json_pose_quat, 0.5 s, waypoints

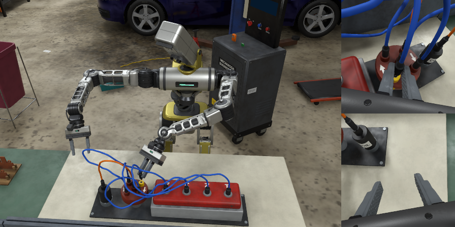R 437 -500 184, 49 12 -86, 25 -97 0, 60. L 556 -188 173, 62 -47 -63, -60 -80 1, 15. Base. Camera 1490 17 1185, -81 -6 -58, -6 100 -2
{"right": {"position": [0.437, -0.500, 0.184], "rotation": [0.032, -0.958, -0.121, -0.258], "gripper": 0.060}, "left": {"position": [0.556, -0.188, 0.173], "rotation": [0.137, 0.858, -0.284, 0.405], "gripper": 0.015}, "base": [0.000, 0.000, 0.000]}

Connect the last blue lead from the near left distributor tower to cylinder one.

{"left": {"position": [0.557, -0.188, 0.163], "rotation": [0.151, 0.841, -0.277, 0.440], "gripper": 0.000}}
